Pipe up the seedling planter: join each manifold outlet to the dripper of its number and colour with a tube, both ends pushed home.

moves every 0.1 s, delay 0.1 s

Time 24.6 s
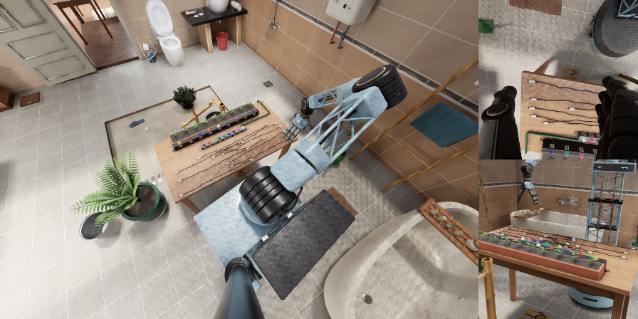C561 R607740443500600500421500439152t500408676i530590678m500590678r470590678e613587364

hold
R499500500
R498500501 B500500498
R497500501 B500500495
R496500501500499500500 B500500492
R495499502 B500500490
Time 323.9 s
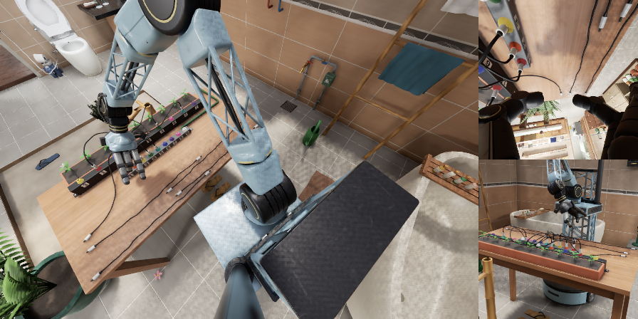C561 R368661329477585453573483434048t500463658i530624657m500535660r470625657e470527349

R479500452504494499500
R480500454504494499500e474499468
R480500454504493499500e474499465
R480501454504493500500e475499462
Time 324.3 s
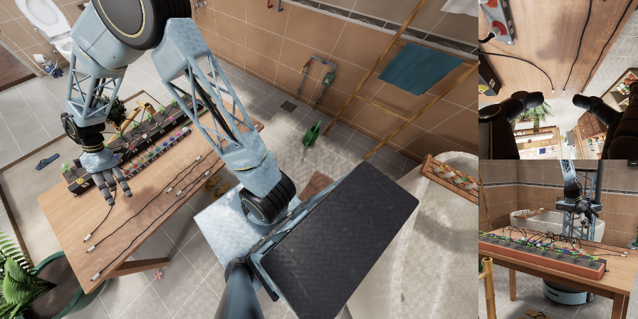C561 R358661308484588456579485440048t500463658i530624657m500535660r470625657e459526336

R481504456505494500500e476501462
R481506457505494500500e476503462
R481508457505494500500e476506461
R482513459505494500500e476508460
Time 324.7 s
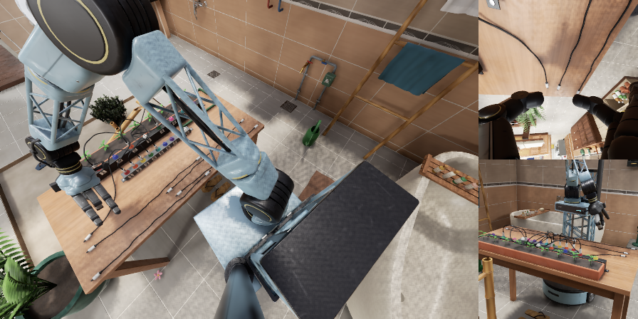C561 R350663289488591461584488447048t500463658i530624657m500535660r470625657e448527321

R483516460505495499500e475510460
R483519461505495499500e475513459
R484526461506494499500e473518458
R484532461506493499500e472523456
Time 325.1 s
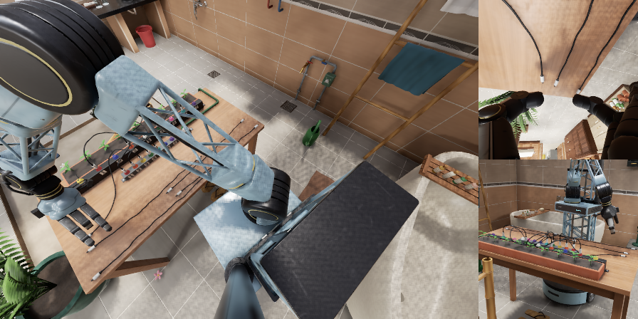C561 R343669272493594466588490454048t500463658i530624657m500535660r470625657e437532304

R483540461506492499500e468529456
R483548462505492499500e466536458
R486546468504493499500e472535461
R491536478503495499500e481528463
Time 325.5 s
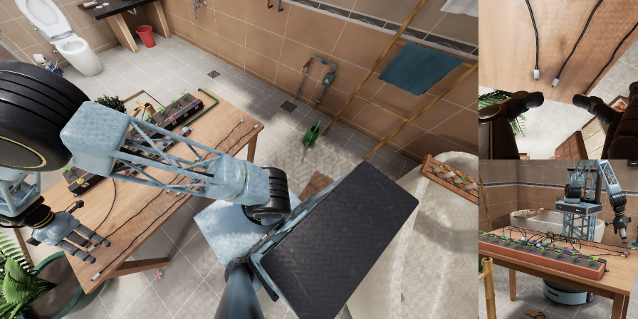C561 R336686256499596473593491463048t500463658i530624657m500535660r470625657e424544287

R496519489502497500500e491516474
R499507496
hold
R500499501
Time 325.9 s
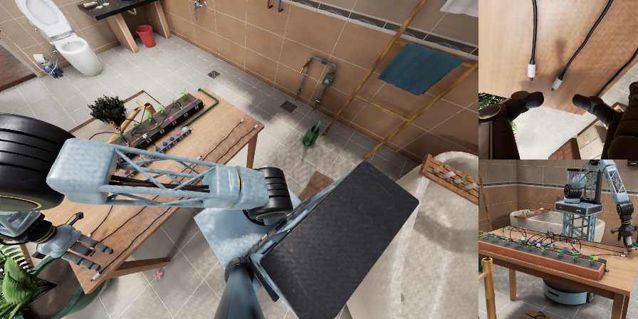C561 R333696250502597476594491468048t500463658i530624657m500535660r470625657e419552276

hold
hold
R501507501500498500500t500502500m500497500e498504495
R502515502500496500500t500504500m500495500e495508490
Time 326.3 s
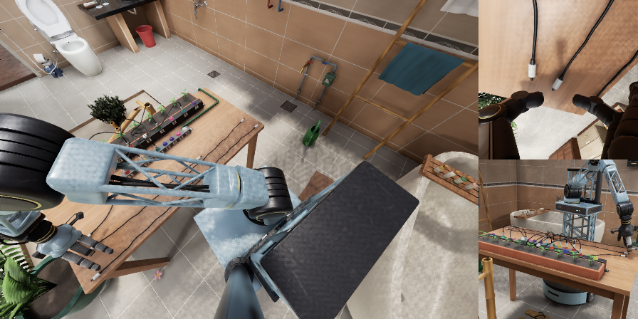C561 R333696250501597476594491468048t500463658i530624657m500535660r470625657e419552276

R503521502500495500500t500504500e494511487
R503520502500496501500m500495500e494511488
R502518501t500504500m500496500e495511490
R501514500t500503499i500500501m500497499r500499501e496509492
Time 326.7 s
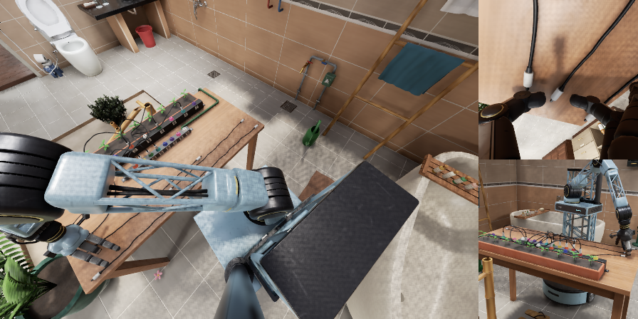C561 R334704251502597476596491474039t500467658i530624657m500529660r470625657e417556271

R500509500500500500500t500510497i500496504m500488495r500494505e497506495
Rt500515494i500493506m500478489r500493506
Rt500516494i500493506m500477488r500493506
Rt500496503i500503497m500508505r500504497
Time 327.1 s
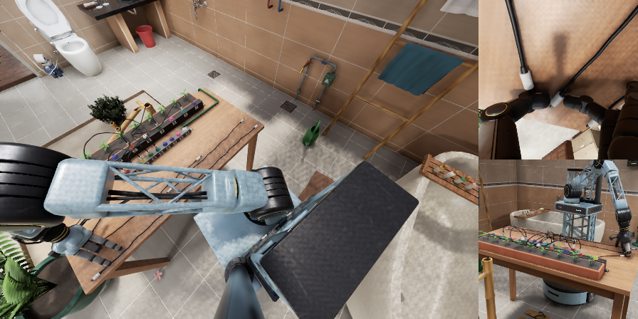C561 R334707251502597476596492474013t500477654i530620661m500514653r470620661e416559269

Rt500491505m500517509r500506495
R501500500t500489506i500506495m500520510
R500502500t500489505i500503498m500508503
R500505500t500490505m500501500e498505495
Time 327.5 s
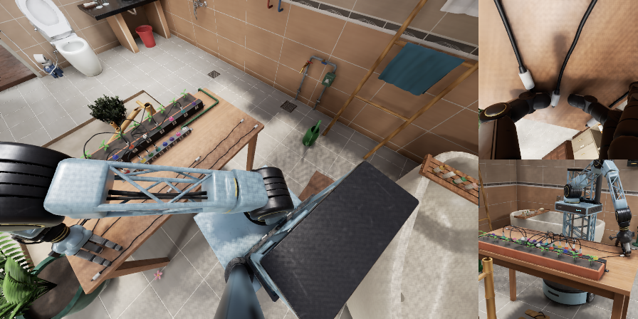C561 R334707251502597476596492474030t500475656i530625656m500528661r470624658e415558269

R500506500t500491505m500498499e498506494
R500506500t500491505
Rt500491506
Rt500490506
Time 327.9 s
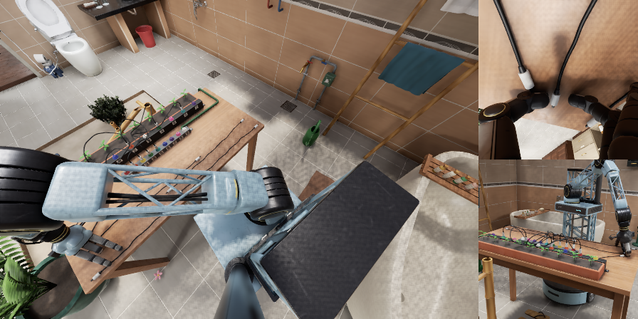C561 R334706251501597476596493474031t500473655i530625656m500527660r470623658e416558267

Rt500492506m500499500
R498505501t500500503m500496500
R497503502t500502502m500495500e497506497
R497502502t500502502m500495500e497505496
Rt500501502m500495500
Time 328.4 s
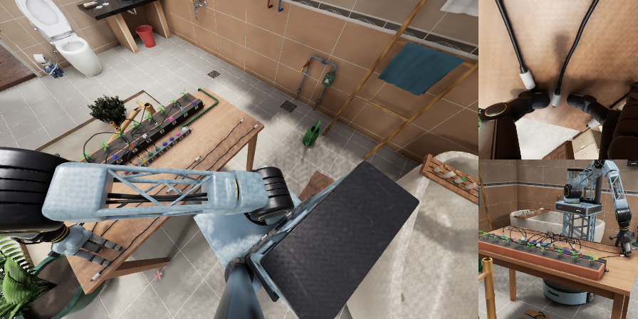C561 R334706251501597476596493474026t500475656i530625656m500524660r470623658e416558267

Rt500501502m500495500
Rt500501502m500495500
Rt500502502m500495500
Rt500502502m500495500
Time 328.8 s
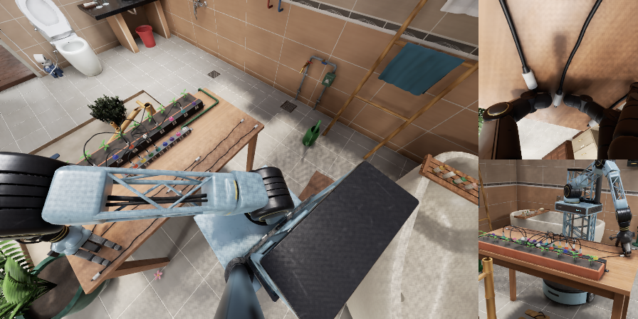C561 R333706251501597476596492474017t500478656i530625656m500518660r470623658e416559266

Rt500503501m500495500
Rt500503501m500495500
Rt500504501m500495500
Rt500504498i500498502m500491495r500500499
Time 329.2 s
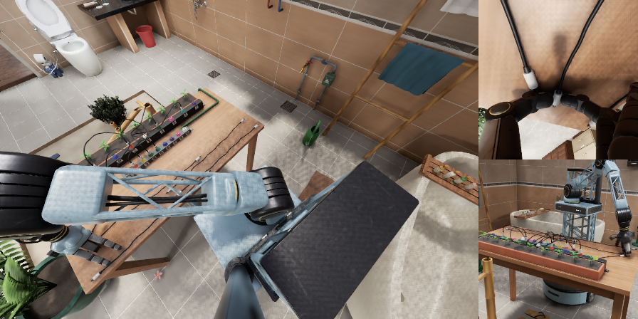C561 R333706252501597476596492474010t500480657i530625656m500513660r470623658e416559266

R502501500t500513492i500495504m500477484r500497502
R502498500t500521486i500493506m500467472r500494505e501500495
R501493500t500522485i500493506m500467473r500493505e503498491
R500488500t500522487i500492506m500468477r500494505e505496491
